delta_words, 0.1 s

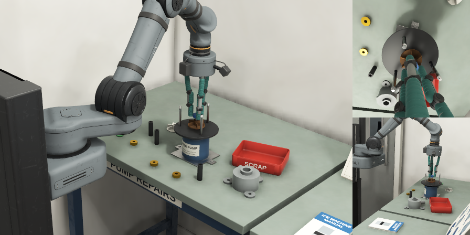R 80 760 1697, -1 100 0, -24 0 97, 23. Base. Camera 912, 1 42 91, 100 -2 0

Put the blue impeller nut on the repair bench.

R up 13 tipaway 0 close 8 B500500500
